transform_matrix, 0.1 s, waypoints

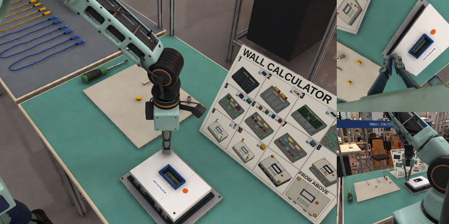R 487 -165 73, 0 1 -100, -63 -77 0, 7. Base. Camera 140 -582 790, 44 52 -73, 76 -65 0
matrix: 0.773 -0.634 0.001 0.487 -0.634 -0.773 0.006 -0.165 -0.003 -0.005 -1.000 0.073; gripper: 0.007
base: 0.000 0.000 0.000

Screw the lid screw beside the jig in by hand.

matrix: 0.865 -0.503 0.000 0.487 -0.503 -0.865 0.006 -0.164 -0.003 -0.005 -1.000 0.073; gripper: 0.017
